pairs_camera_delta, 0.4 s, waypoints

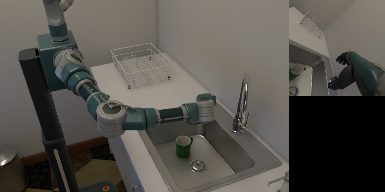R 256 67 1165, 29 52 80, 6 -85 53, 75, tips 15 2 125, 21 92 126, 4 92 125, -13 93 121, -28 94 107. Camera 1818, -6 -84 -54

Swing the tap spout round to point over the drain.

position x=+24 y=-44 z=-79 rotation rx=+8.0 ry=+15.0 rz=+20.3 grip=+1 thumb thumb_x=+0 thumb_y=+0 thumb_z=+0 ring ring_x=+0 ring_y=+0 ring_z=+0 little little_x=+0 little_y=+0 little_z=+0
